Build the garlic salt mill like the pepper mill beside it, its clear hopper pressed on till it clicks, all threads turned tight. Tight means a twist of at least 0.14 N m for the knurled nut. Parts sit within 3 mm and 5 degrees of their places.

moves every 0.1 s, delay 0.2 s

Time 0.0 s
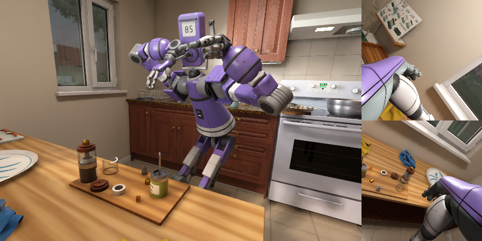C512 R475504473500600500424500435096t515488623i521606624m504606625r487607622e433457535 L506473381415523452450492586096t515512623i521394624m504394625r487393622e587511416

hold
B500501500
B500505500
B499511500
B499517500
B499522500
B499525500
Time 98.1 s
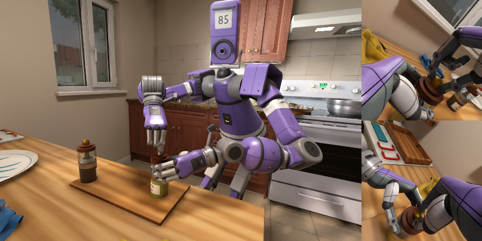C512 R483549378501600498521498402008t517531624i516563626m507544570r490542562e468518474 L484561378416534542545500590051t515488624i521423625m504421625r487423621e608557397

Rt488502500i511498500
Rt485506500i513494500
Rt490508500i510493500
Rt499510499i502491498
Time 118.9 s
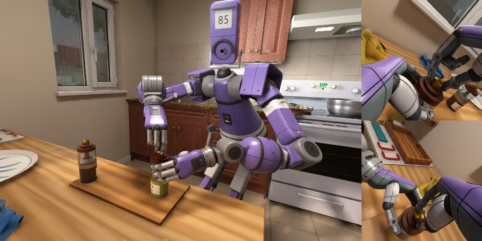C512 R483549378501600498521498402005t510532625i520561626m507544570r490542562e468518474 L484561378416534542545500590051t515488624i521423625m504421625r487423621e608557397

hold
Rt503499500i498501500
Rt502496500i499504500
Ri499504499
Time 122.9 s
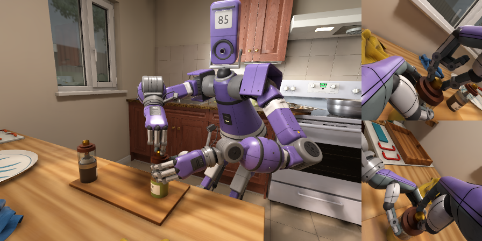C512 R484549378501600498521498402005t507533624i520560626m507544570r490542562e468518474 L484561378416534542545500589051t515487624i521423625m504421625r487423621e608557397

Rt508513496i501487496
Rt506502499i501498499
Rt506494500i499505500
Ri499505500
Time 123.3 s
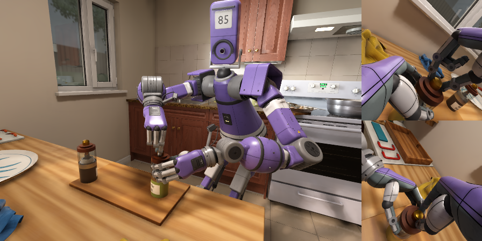C512 R483549378500600498521498402005t511533624i515561626m507544570r490542562e468518474 L484561378416534542545500589051t514488624i521423625m504421625r487423621e608557397

hold
Rt500498501
hold
Rt500501500
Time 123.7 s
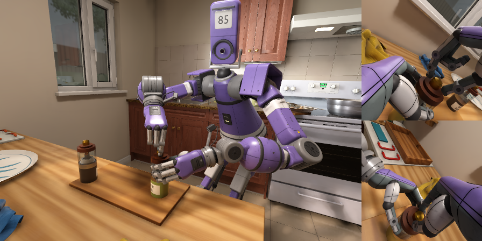C512 R483549378501600498521498402013t516527625i515566626m507544570r490542562e468518474 L484561378416534542545500590051t514488624i521423625m504421625r487423621e608557397

Rt500500499m500500502r500499501
Rt499500500r500498504
hold
R500498500t499495501i500504500m499500502 L500501500
R500491500t499490500i500510500 L500502500
R500486500t499488500i500512500m500500502 L500504500
R500486500t500491500 L500505500
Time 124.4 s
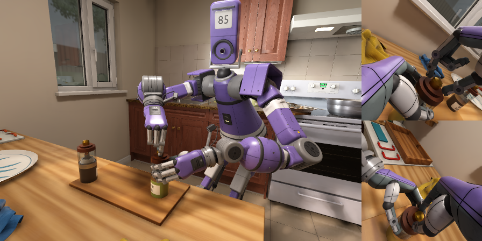C512 R483549378501600498521498402014t515526625i515567626m507544572r490540566e468518474 L484561378416534542545500590051t514488624i521423625m504421625r487423621e608557397

R500489500 L500506500
R500494500m500499501 L500507500
L500508500
hold
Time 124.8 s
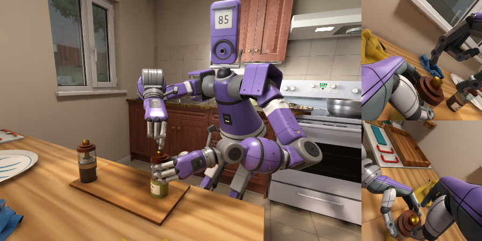C512 R483543379501600498521498402032t515515625i515579626m507544573r490540566e468515474 L484562378416534542545501589051t515488624i521423625m504421625r487423621e608557397

hold
Lt501456486i499525493m501513498r501505500
hold
R499501498
hold
R499501499
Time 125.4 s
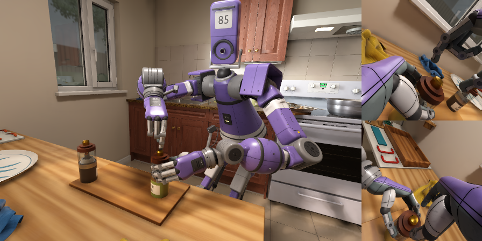C512 R483543378501600498521498402032t515514625i515579626m506543574r490540566e468515473 L484562378416534542545501589051t517488624i522423625m505421626r488423622e608557397

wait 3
Rt500498500i501503500m500500502
Rt500491501i503511501m499503518
Rt500482500i505516501m498517538
Rt500477499i506522499m499548547
Rt500482497i506515498m501559533
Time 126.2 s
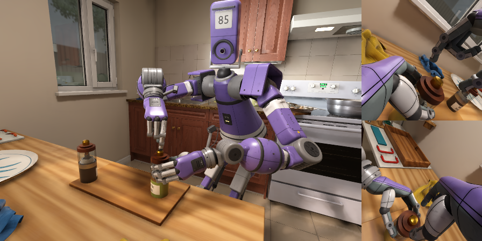C512 R483543378501600498521498402036t515512625i516583626m506543579r490540566e468515473 L484562378416534542545501590051t517487624i522423625m505421626r488423622e608557397

Rt500490498i504510498m502540514
Rm501524501
hold
Rt500502500i501498500m500499499
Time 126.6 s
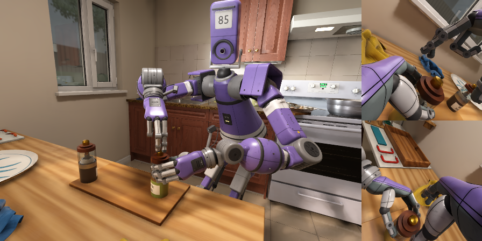C512 R483543378501600498521498402096t515489623i523604625m506598626r490540566e468515473 L484562378416534542545501590051t517487624i522423625m505421626r488423622e608557397

R500501499t500507501i500493501m500490499
R500502499t500512501i500488500m500489499
R500503500t500515501i500492499m500488500
R499503500499500500500t500513500m500487500
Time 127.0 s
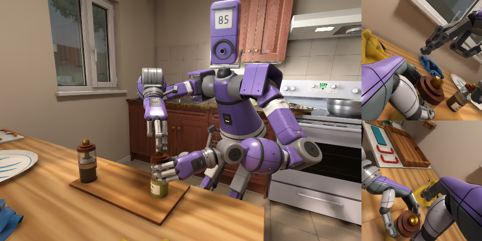C512 R483543378501600498521498402094t515491624i523600626m506600625r490540566e468515473 L484562378416534542545501590051t517487624i522423625m505421626r488423622e608557397

R499503500t500512500i501495499m500488500 Lt499456486r500506499
R500503500t500513500i500489500m500488500
Rt500513500i500487500m500488500
R499502499t500511500i500488500m500488500
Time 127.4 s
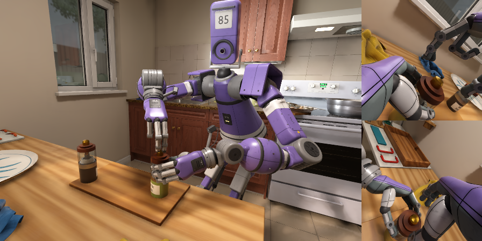C512 R483544378500600497521497402066t515507624i524591625m506585625r490540566e468516474 L484562378416534542545501590051t517487624i522423625m505421626r488423622e608557397

R499503500t500509500i500488500m500490500
R500503500t500507500i500489500m500495500
R500503500t500502500i500495500m500497500
R499503499t500503500i500496500
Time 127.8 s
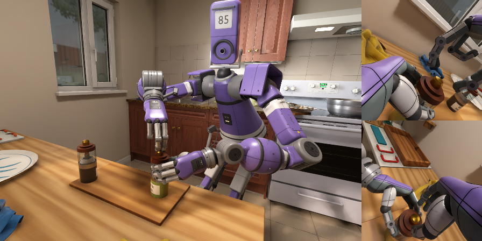C512 R483545379500600497521497402037t515521624i524576625m506571625r490540566e468517474 L484562378416534542545501590051t516488624i522423625m505421626r488423622e608557397

R499503499499500500500i500499500m500498500
R500503500t500501500m501500500
R499503500t500503500i500498500m500499500
R499503500t500501500i500499500m500501500
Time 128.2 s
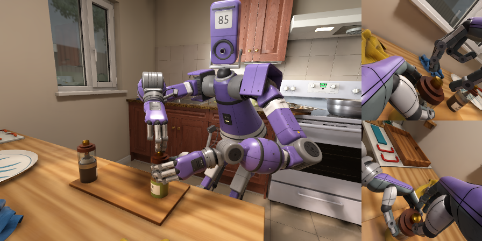C512 R483546379500600496521496402028t515525625i524569625m506568625r490540566e468517475 L484562378416534542545501590051t516488624i522423625m505421626r488423622e608557397

R500503500
R500503500
R499503499
hold
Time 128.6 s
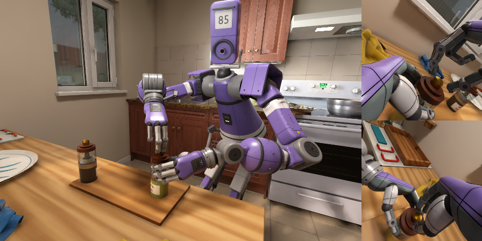C512 R484547379500600496521496402026t515526625i524567625m506568625r490540566e467519475 L484562378416534542545501590051t516488624i522423625m505421626r488423622e608557397

R500502499
R500503500
R500503500
R499503499
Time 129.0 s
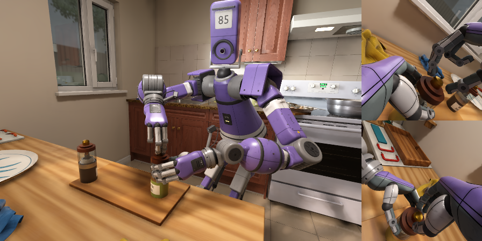C512 R483548379500600496521496402026t515526625i524567625m506568625r490540566e468519475 L484562378416534542545501590051t516488624i522423625m505421626r488423622e608557397

R500503499
hold
R499502500
R499502499
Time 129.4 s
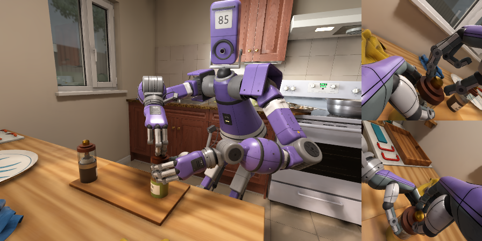C512 R483549379500600496521496402026t515526625i524567625m506568625r490540566e468519475 L484562378416534542545501590051t516488624i522423625m505421626r488423622e608557397

R500502499
hold
R499502500
hold
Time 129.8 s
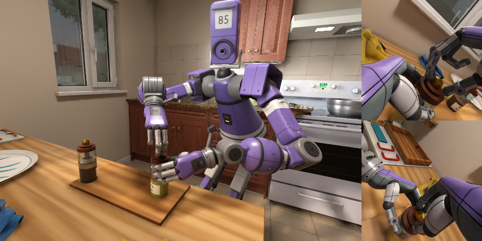C512 R484550379500600496521496402026t515526625i524567625m506568625r490540566e468520475 L484562378416534542545501590051t516488624i522423625m505421626r488423622e608557397

hold
R500502499
Rt500499500
R500502499
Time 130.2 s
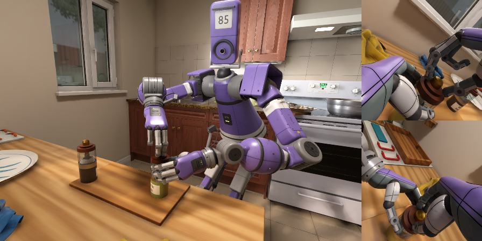C512 R483550379500600496521496402026t515526624i524567625m506568625r490540566e468520475 L484562378416534542545501590051t516488624i522423625m505421626r488423622e608557397

R499501499 L500501499500500500500
hold
hold
R500501500
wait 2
R500500500t500504500i500496500m500496500 Lt499457487m500513497
R500499501500500499500t500505500i500495500 L500504499
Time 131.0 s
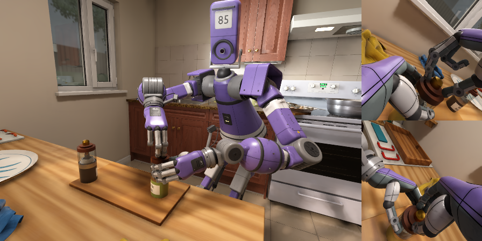C512 R483550379500600496521496402027t515526624i524567625m506568625r490540566e468520475 L484562378416534542545501590051t516488624i521423625m505421626r488423622e608557397

Rt500505500i500498500m500496500 L500505500t498459488i499524494
Rt500505500i500502500m500496500 L500506500
R500500499t500504500m501500500 L500507499
Rt500506498i500496499m500498499 L500508499
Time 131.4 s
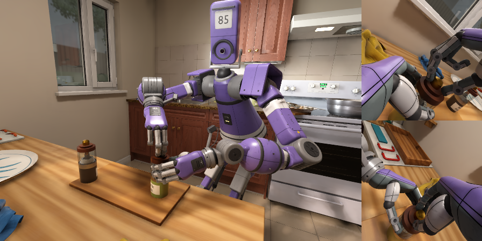C512 R483550379501600496521496402019t515530624i524565626m506565625r490540566e468520476 L484562378415533542544501590051t516488624i521423625m505421626r488423622e608557398

Rt502520493i499488497m500491496r500501498
Rt504532485i498482494m499484493r500500497
Rt504536482i497482493m499483492r500500497
Rt504537482i497482493m499482492r500500497
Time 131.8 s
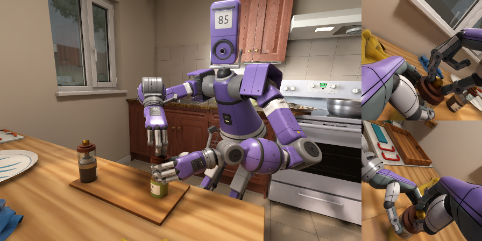C512 R483550379501600496521496402017t515532624i524563625m506564625r490541564e468520476 L484562378415533542545501590051t516488624i522423625m505422626r488423621e608557398

Rm499483492r500500497 Lt497460488i498523494m500512497r500505500
R501500499499506500500r500500497
R501500499499513500500r500500497
R500500499499516500500r500501497
R500499499499516499500r500501497
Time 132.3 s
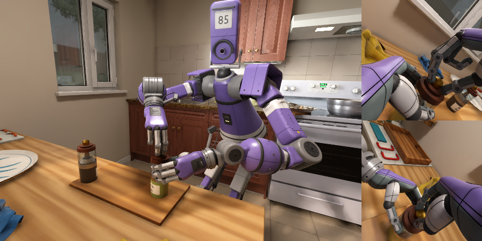C512 R484550379501600496517496402015t514532624i525561625m505562625r490540561e468520476 L484562378415533542545502590051t516488624i521423625m505422625r488423622e608557398

R500499499499516500500
R500499499499516500500r500501498
R499499499500517500500
R499499499500517500500i496485494r500501499
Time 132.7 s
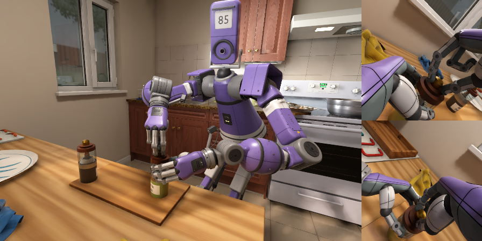C512 R484550379500600496493496400013t509533624i525560624m505562625r490541557e468521476 L484562377415533542545502589051t516488624i521423625m505422625r488423622e608557398

R499499499499517500500r500501499
R499499499499516500500
R499499500500510500500
R498499500500504500500
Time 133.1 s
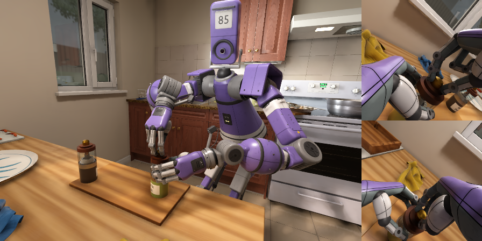C512 R484550379499600496468496405011t505534623i525558624m505563625r490542556e469521474 L484562378415533542545502589051t516488624i521423625m505422625r488423622e608557397

hold
hold
Rt515533485
Rt514525490i498492497m500488495r500499502
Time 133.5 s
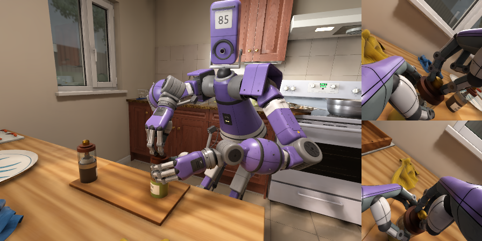C512 R484550379499600496460496408010t504535622i524557624m505563625r490543555e470521473 L484562378415533542545502589051t516488624i521423625m505422625r488423622e608557397

Rt512507498i499503500m501498498r500498506
Rt511492502i500511502m501506501r500499507
Rt511488502i500512502m501507501r500500507
Rt508488501i500510501m500506500r500499506
Rt503493501i499504500m500503500
R500501500500499500500t500498500 Lt496460489i500522495r500506499
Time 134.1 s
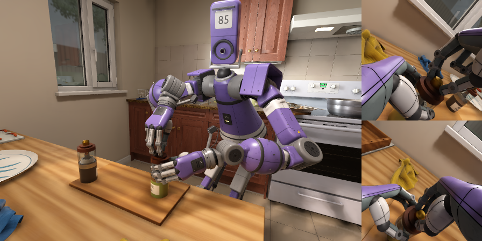C512 R484549379499600496460495409026t514527624i525568626m506569625r490542563e470521473 L484562377415533542545502589051t516488624i521423625m505422625r488423622e608557397

R500501500500492500500t499501500i499499500m500499500e495496504
R499500499500483500500
R498499499500479500500t499501500
R498499500500478500500
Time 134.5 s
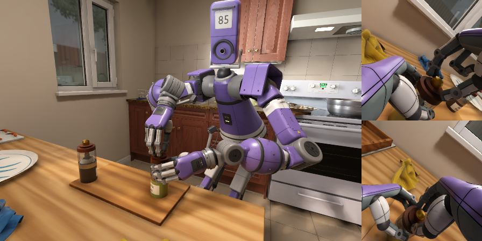C512 R484550379499600496464495407033t516523624i524571625m506570625r490540566e469520474 L484562377415533542545502589051t516488624i522423625m505422625r488423622e608557397

R498500500500478500500
R499500499500481500500
R499500499500489500500
hold
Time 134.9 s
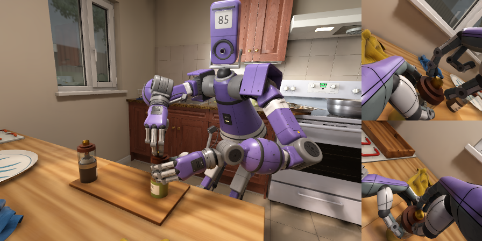C512 R483549379500600495496495400031t515524624i523570626m506570625r490540566e467520476 L484562377415533542545501589051t516488624i522423625m505422625r488423622e608557397

hold
R500502499501500500500t500502500i500497500m500497500
R501503499t500505500i500494500m500495500
hold
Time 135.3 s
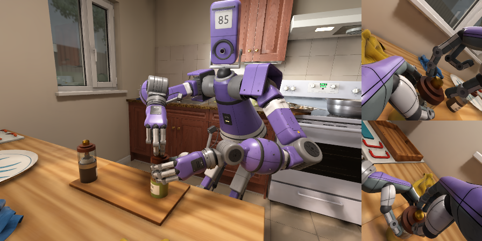C512 R483549379500600495506495400031t515524624i523570626m506570625r490540566e467520476 L484562377415533542545501589051t516488624i522423625m505422625r488423622e608557397

R500501499t500504500i500494500m500495500
Rt500504500i500494500m500495500
Rt500504500i500496500m500495500
Rt500504500i500500499m500501500
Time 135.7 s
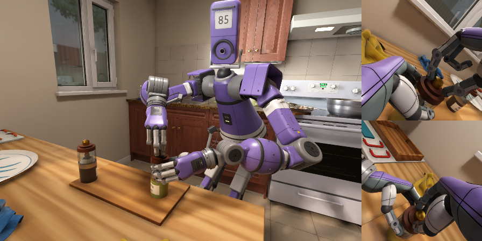C512 R484549379500600496506496400021t515528624i524564626m506565625r490540566e467520476 L484562377415533542545501589051t516488624i522423625m505422625r488423622e608557397

Rt500504500
Rt500507498i499493498m500495498r500500499
Rt502520493i498485496m499486495r500500497
Rt502521491i498484495m499485494
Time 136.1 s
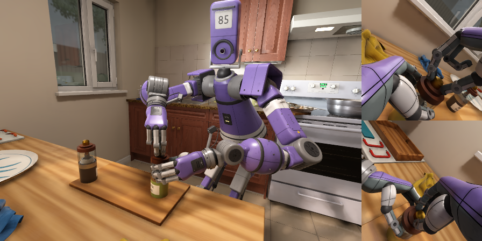C512 R484549379500600496506496400017t515532625i524564625m506565626r490540566e467520476 L484562377415533542545501589051t516488624i522423625m505422625r488423622e608557397

R500500499500506500500t502522491i497485495r500500497
R500500500500513500500t502524490i497485495m500487494r500500497
R500500500500516500500
R499500499500517500500t505525490m500486494r500500497
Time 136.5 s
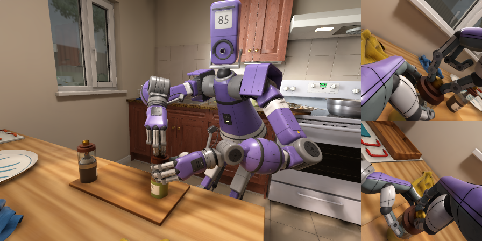C512 R484550379500600496500496400012t514534624i524560625m506561625r490540563e467520476 L484562377415533542545501589051t516488624i522423625m505422625r488423622e608557397

R499500500500517500500t506528487i497484493m499484492r500500497
R499500500500517500500t508532485i496483493m499482491
R499500500500517500500t509533483i496482492m499481490r500501497
R499499500500516500500t511533484
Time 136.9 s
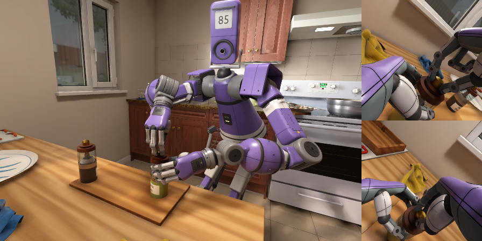C512 R484550379499600496475496403011t511534623i525558625m506562625r490540559e468520475 L484562377415533542545501589051t516488624i522423625m505422625r488423622e608557397

R499499500500516500500e505495492
R499499500500516500500t513532484m498480490r500501499
R499499500501510501500
hold
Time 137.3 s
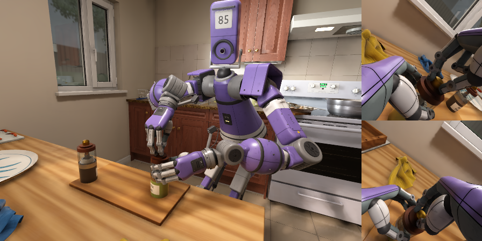C512 R484550379499600496450496414010t510535623i526557625m509563625r490541557e471520471 L484562377415533542545501589051t516488624i522423625m505422625r488423622e608557397

Rt514533484m495479489r500501499
hold
R499499500500501499500t515533483m495478489
R499499500500507499500
R499499500500514500500t517533483
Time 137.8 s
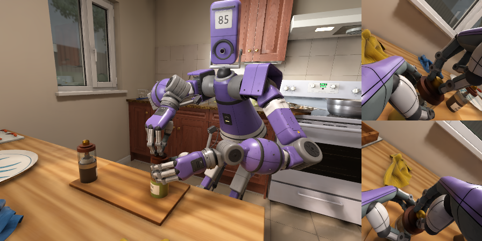C512 R484550379498600497447496415010t510535623i526557625m510563625r490543555e472519471 L484562377415533542545501589051t516488624i522423625m505422625r488423622e608557397

R500499499501517500500
R499499499501517500500e508491490
R500499500500511500500
Rt517534482i494483492
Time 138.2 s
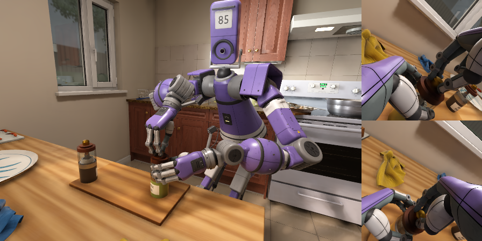C512 R484550379498600497431497427010t512535623i526557625m508563625r490543555e475518467 L484562377415533542545501589051t516488624i522423625m505422625r488423622e608557397

hold
hold
R500499500501507500500e503492496
R500499499501513500500e506486492
